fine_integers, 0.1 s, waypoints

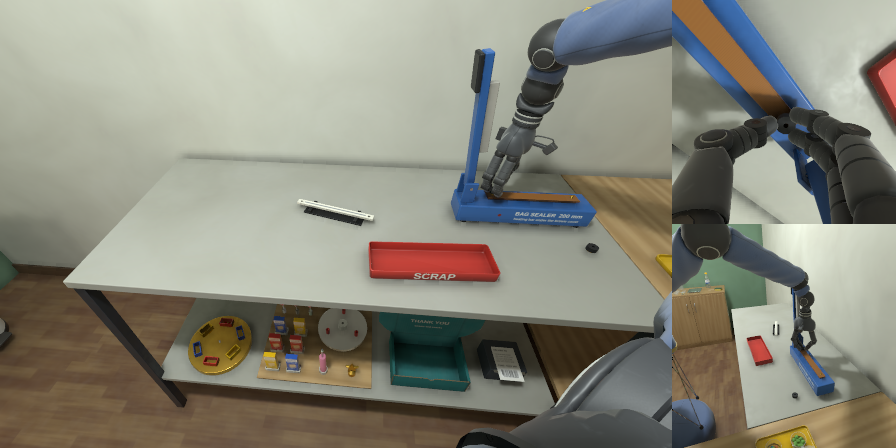R 603 -749 101, 2 5 -100, -32 95 4, 13, tips 0 -19 176, 15 16 177, -15 17 178. Camera 130 -45 590, 69 -32 -65, -42 -91 -1
60316,-74941,10116,-5026,30706,658,1300,0,-1913,17631,1517,1610,17719,-1517,1664,17785

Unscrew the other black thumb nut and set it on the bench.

60627,-74737,10179,-14429,27349,394,51,0,-835,17212,1517,1087,17552,-1517,995,17551
